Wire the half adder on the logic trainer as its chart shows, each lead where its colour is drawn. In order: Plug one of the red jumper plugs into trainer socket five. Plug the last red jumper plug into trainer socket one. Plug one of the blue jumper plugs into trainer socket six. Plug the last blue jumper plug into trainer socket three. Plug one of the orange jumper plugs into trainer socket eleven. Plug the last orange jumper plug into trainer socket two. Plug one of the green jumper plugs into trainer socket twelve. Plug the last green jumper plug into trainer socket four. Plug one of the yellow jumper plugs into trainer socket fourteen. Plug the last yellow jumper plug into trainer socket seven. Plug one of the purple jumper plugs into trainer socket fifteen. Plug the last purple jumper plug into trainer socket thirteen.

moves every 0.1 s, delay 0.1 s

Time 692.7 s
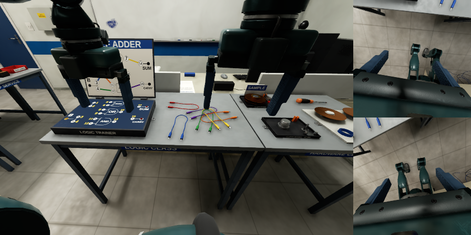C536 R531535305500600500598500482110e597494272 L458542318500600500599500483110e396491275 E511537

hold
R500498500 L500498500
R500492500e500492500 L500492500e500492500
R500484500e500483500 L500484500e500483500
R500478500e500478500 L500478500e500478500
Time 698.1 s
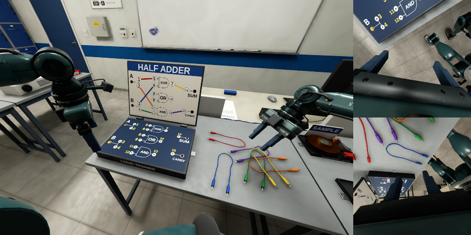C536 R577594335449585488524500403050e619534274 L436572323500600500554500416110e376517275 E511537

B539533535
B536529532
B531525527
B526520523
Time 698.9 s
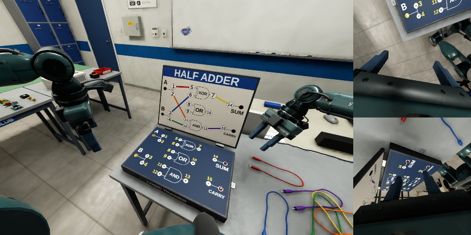C536 R577594335449585487524500403050e621534270 L436572323501600500554500416110e378517274 E511537

hold
hold
hold
hold
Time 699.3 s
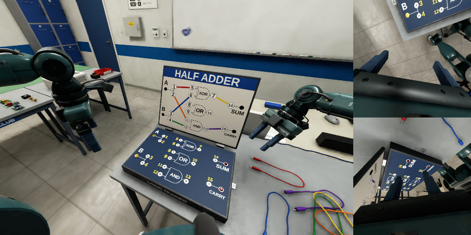C536 R577594335449585488524500403050e621534270 L436572323500600500554500416110e378517274 E511537

hold
E499500
E486507
E459520
E428535
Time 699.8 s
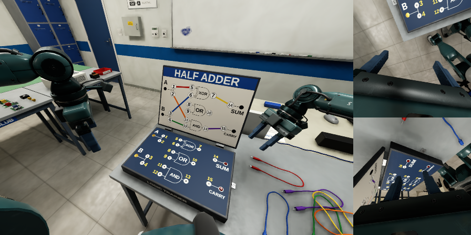C537 R574594337450585486527500404050e620533273 L433572321500600500557500418110e377517270 E509537

E408544
E408544
E430533
hold
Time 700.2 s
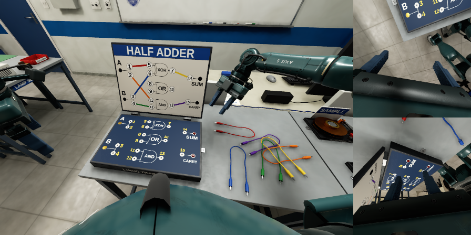C548 R526590359459585467562500422050e593530318 L403568289500600501584500447110e371513221 E486548

hold
hold
hold
hold
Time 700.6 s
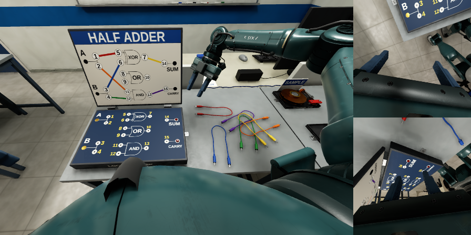C549 R519589361461585465567500425050e588529324 L400568284500600501587500452110e372513213 E483550

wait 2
R507508508498507503500
R515516518496514506500
R524522528494520509500
R527523534494524511500
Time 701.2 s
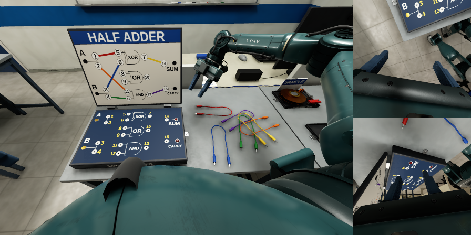C549 R524595368448580469552500415050e591535323 L400568284500600501587500452110e372513213 E483550

R530527536494527512500
R528530533496526513500
R522538526498525512500
R515543518498523511500
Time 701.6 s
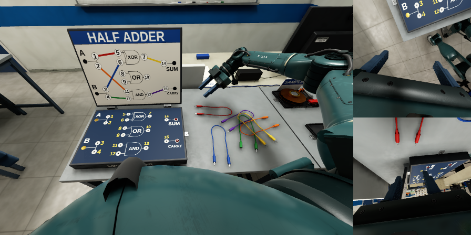C549 R535607381428568486520500402050e595547320 L400568284500600501587500452110e372513213 E483550

R509537510499516508500
R504527504500510505500
R500514501501505502500
hold
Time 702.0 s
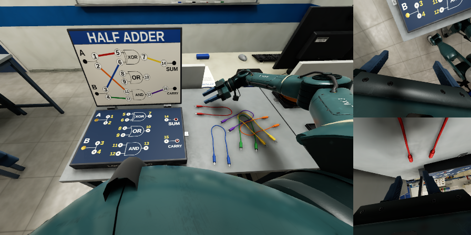C549 R539621384420560501498500400050e596555317 L400568284500600501587500452110e372513213 E483550

hold
hold
hold
R495506499499500500480
R491513498499501500500e494503503
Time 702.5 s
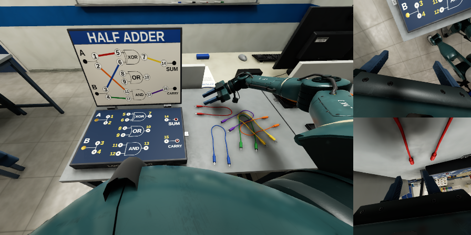C549 R538621385420560502497500400049e595556318 L400568284500600501587500452110e372513213 E483550

R489516498
R489515499500501500500
R492515499
R495515500
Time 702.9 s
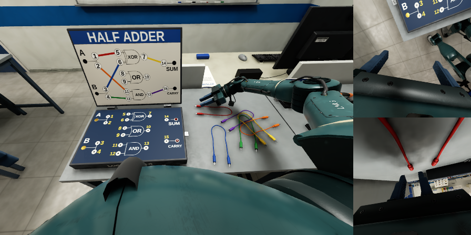C549 R534628384420560503496499400030e592558319 L400567284500600501587500452110e372513213 E483550

R497512500
R499509500
R500504500
hold
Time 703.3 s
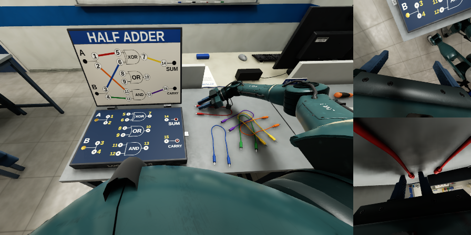C549 R533632384420559503496499400030e590561319 L400567284500600501587500452110e372513213 E483550

hold
R500503500500500500470
hold
hold
hold
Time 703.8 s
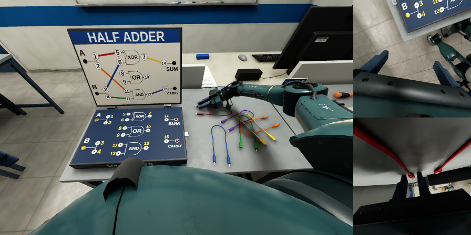C549 R533632384419559503496499400015e590561319 L400567284500600501587500452110e372513214 E483550

hold
hold
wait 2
R500487500500499497500
R500471499500498495500
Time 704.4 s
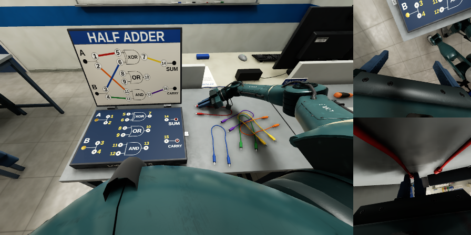C549 R533632384420560503496499400010e591559319 L400567284500600501587500452110e372513213 E483550

R499455499500497494500
R498449497500495493500
R497446496500494492500e510462499
R497448493500494492500e507465500
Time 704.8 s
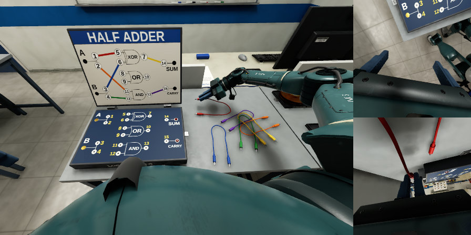C549 R532612383426567499502500400010e597544319 L400567284500600501587500452110e372513213 E483550

R496447492500494491500e505466498 Le500500500
R494448490501493490500
R492449487501492488500
R491451483501491487500
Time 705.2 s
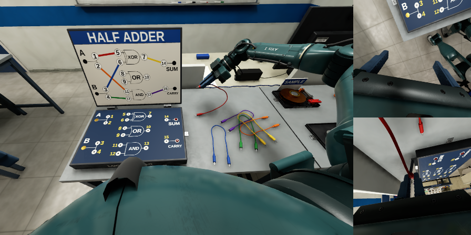C549 R530589379437577493511500401010e599530318 L400568284500600501587500452110e372513213 E483550

R489452479502490486500
R487454476503489485500
R485457472504489483500e486466500
R483460470505489483500e483464499
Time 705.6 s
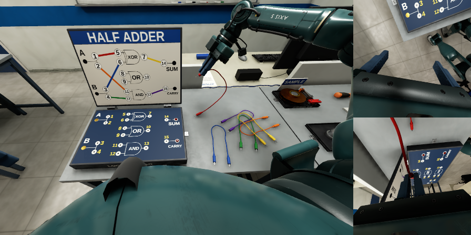C549 R524566368460591489528500404010e595517317 L400568284500600500587500452110e372513213 E483550

R483461468506488483500
R484461468506488483500
R485458470506488483500
R487458474506489485500
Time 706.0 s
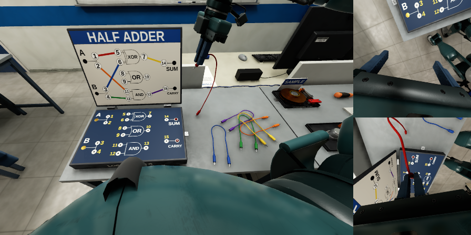C549 R517548355487599493545500411010e586502316 L400567284500600501587500452110e372513213 E483550

R490466481505492489500
R494477488504495493500
R498487495502497497500
hold
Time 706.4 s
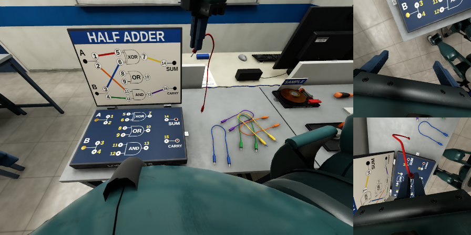C549 R514537349499600499552500415010e580495314 L400567284500600501587500452110e372513213 E483550

hold
hold
hold
hold
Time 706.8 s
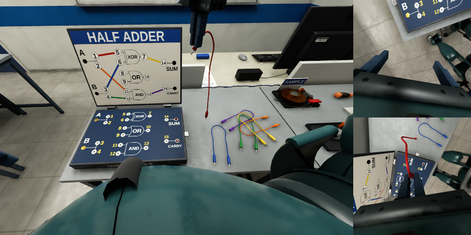C549 R514537349499600499553500415010e580495314 L400567284500600501587500452110e372513213 E483550

hold
B506502507
B518507523
B530512538
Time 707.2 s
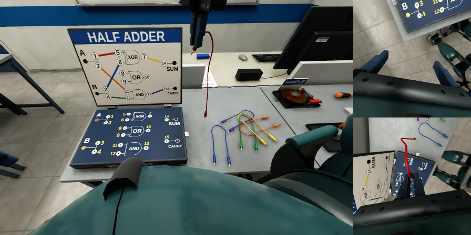C549 R514537349498600499553500415010e577495317 L399567284500600501587501452110e370513213 E483550

B534514542
B527511533
R501499498 B513505516
hold
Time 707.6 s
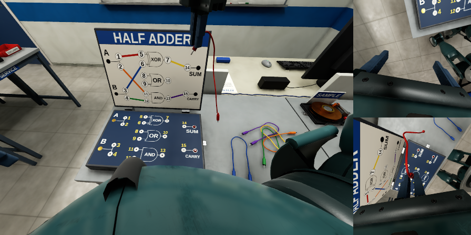C550 R514537349499600498553499415010e581495314 L400568284501600500587500452110e372513213 E483550

hold
hold
hold
hold
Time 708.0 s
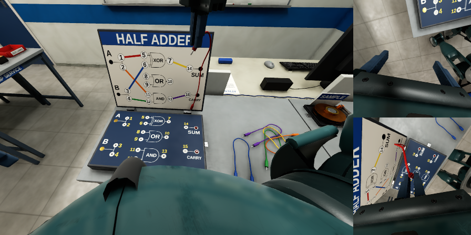C549 R514537349499600499553500415010e580495314 L400567284500600501587500452110e372513213 E483550

hold
hold
hold
hold
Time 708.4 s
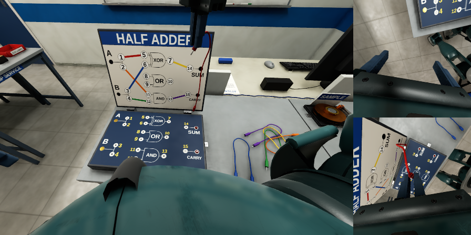C549 R514537349499600499553500415010e580495314 L400567284500600501587500452110e372513213 E483550

R498499495501503499500
R495497489502507497500
R492496484503510495500
R490495481503513494500
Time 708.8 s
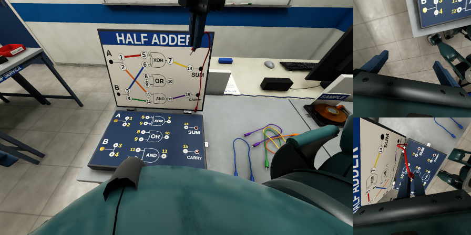C549 R513536346502600501546500411010e578492313 L400567284500600501587500452110e372513213 E483550

R490495479502514494500
R490495479502514494500
R490497479502514493500
R491498479501513493500
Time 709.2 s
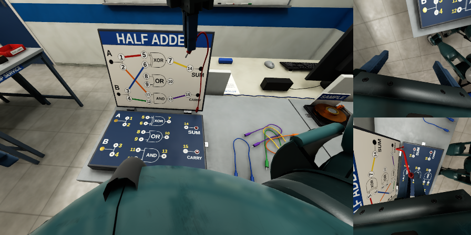C549 R508534336513599504524500403010e572486311 L400567284500600501587500452110e372513213 E483550

R491499479501513493500
R490500479500514493500e480487492
R490501479500514493500
R491500481500513494500
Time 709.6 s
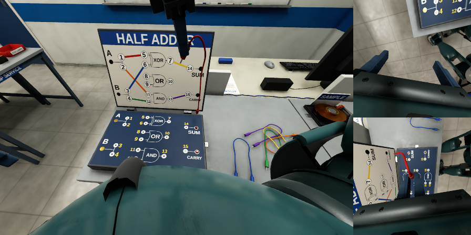C549 R504534328523597501507500400010e563481308 L400567284500600501587500452110e372513213 E483550

R493501485500510495500
R496500490500507496500
R498500494
R499500498500501500500
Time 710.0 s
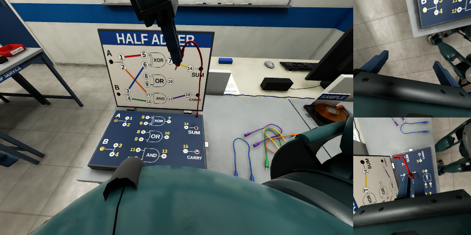C549 R502534322530595498493500400010e558479306 L400567284500600501587500452110e372513213 E483550

hold
hold
hold
hold
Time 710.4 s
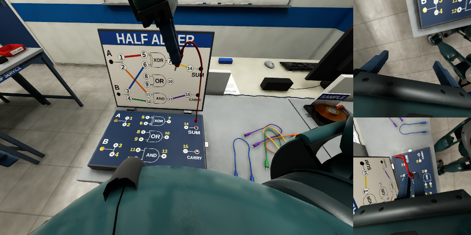C549 R501534321529596498492500400010e558479306 L400567284500600501587500452110e372513213 E483550

hold
hold
hold
hold
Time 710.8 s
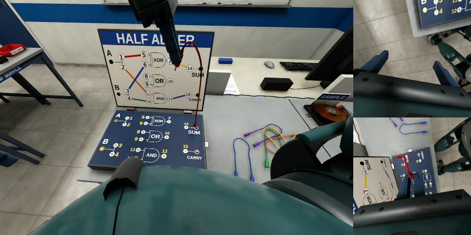C549 R501534321529596498493500400010e558479306 L400567284500600501587500452110e372513213 E483550

hold
hold
hold
hold
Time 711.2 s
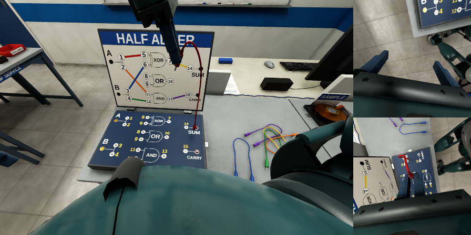C549 R501534321529596498493500400010e558479306 L400567284500600501587500452110e372513213 E483550

hold
hold
hold
hold
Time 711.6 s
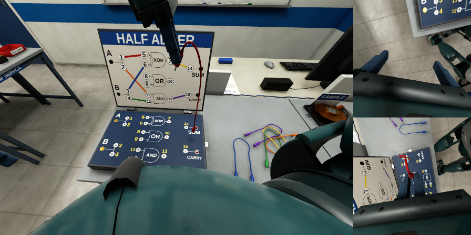C549 R501534321529596498493500400010e558479306 L400567284500600501587500452110e372513213 E483550

hold
R498502494
R495504488
R492506482
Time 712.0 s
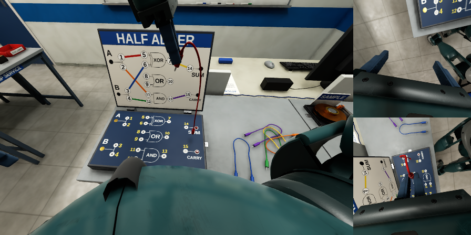C549 R500535319529596498493500400010e558479306 L400567284500600501587500452110e372513213 E483550

R490510479
R490517482499498499500
R489524488499496499500
R489531496500495499500e485505506
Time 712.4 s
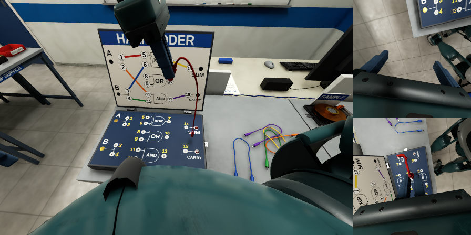C549 R497540312531595498495500400010e553479306 L400567284500600501587500452110e372513213 E483550

R490535502500494499500e484508508
R490535507500492499500e483512511
R488535511500489498500e480515512
R484535519501482497500e474518512
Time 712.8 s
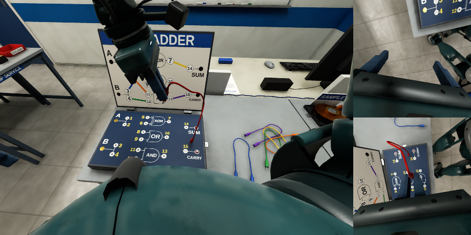C549 R492555313532595502506500400010e545484311 L400567284500600501587500452110e372513213 E483550

R479534526501476496500e470521512
R476532531502472495500e469522510
R475530533502471495500e471522507
R475529535503471496500
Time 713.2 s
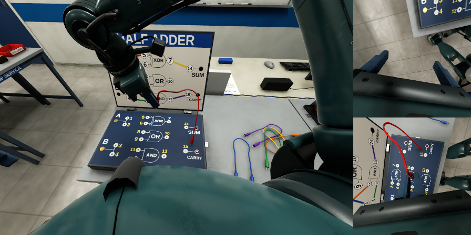C549 R483570325536592516541499409010e531494315 L400567284500600501587500452110e372513213 E483550

R475528536504470496500
R475528535505470496500
R476530534505470497500
R478535533506468497500
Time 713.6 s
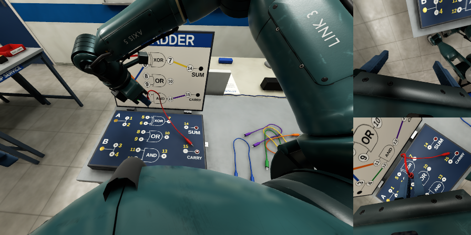C549 R472583340531588536577499436010e522504317 L400567284500600501587500452110e372513213 E483550

R481538530506467498500
R485542524506467498500
R489545519507468499500e504528513
R493537512505475500500e509528514
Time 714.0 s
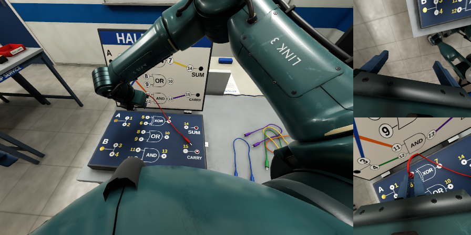C549 R464603352509583556599499485010e520515321 L400567284500600501587500452110e372513213 E483550

R497527507503483500500e511524512
R499514503502491501500
hold
hold
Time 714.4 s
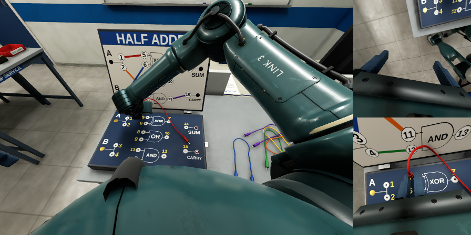C549 R463611354499581559600500501010e523521324 L400568284500600501587500452110e372513213 E483550

hold
R501500500
R504502500
R507504500500500499500
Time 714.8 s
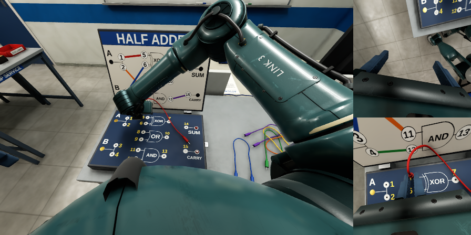C549 R463611354499581559600500501010e524521324 L400568284500600501587500452110e372513213 E483550

R505509499
R502514499
R500515500
R500514500
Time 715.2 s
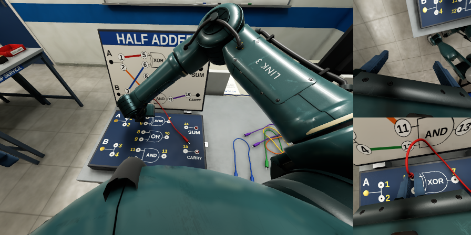C549 R465616354500581559600499501010e523524325 L400568284500600501587500452110e372513213 E483550

R500511500
R501510500
R501508500
R501510500
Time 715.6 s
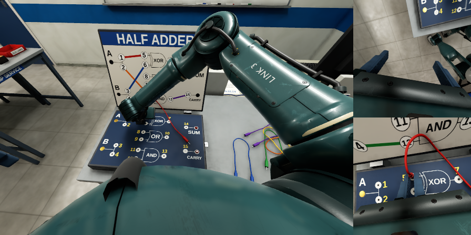C549 R464618354499580560600500501010e522526325 L400568284500600501587500452110e371513214 E483550

R501511500
R502511500
R502512500
R502511499
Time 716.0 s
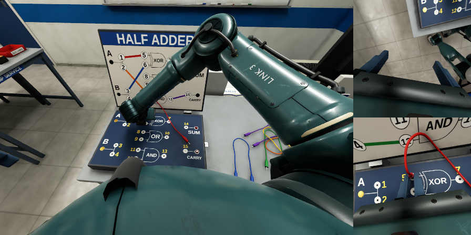C549 R464620354499580560600500501010e522527325 L400568284500600501587500452110e372513214 E483550

R502511499
R503512499
hold
R503513499
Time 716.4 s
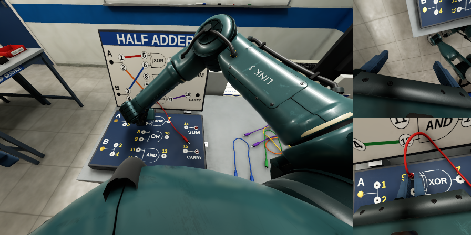C549 R464620354499579561600500501010e522527325 L400568284500600501587500452110e371513214 E483550

hold
R503514499
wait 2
R500502501498500500500
R500503500497500499500e505506503
R500501500e507508504
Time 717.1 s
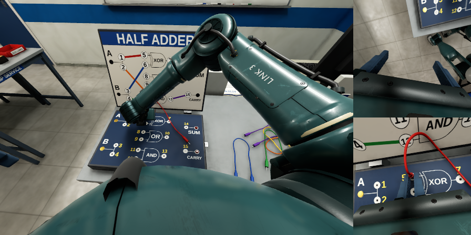C549 R464620354500580560600500501010e523528325 L400568284500600501587500452110e372513213 E483550

R500499500e505506503
R499498500e504503502
Re502501501
hold
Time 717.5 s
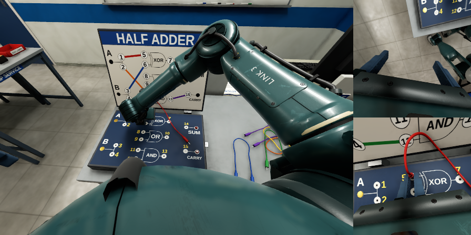C549 R464620354500581559600499501010e524530326 L400567284500600501587500452110e372513213 E483550

hold
R500500500500500500520
R501501500
R501502499
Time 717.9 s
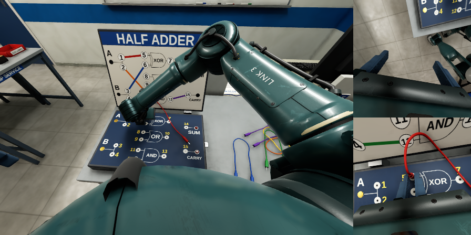C549 R464620354500581559600499501022e524530326 L400568284500600501587500452110e372513213 E483550

R501501499
R500496497
R500489495
R501484493
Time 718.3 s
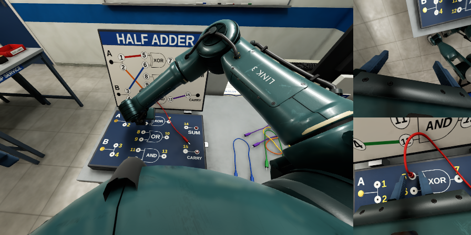C549 R465618353500581559600499501030e525529326 L400568284500600501587500452110e372513213 E483550

R501480492498500501500
R502477492495499500500
R505474493491497499520
R511470491484494499500
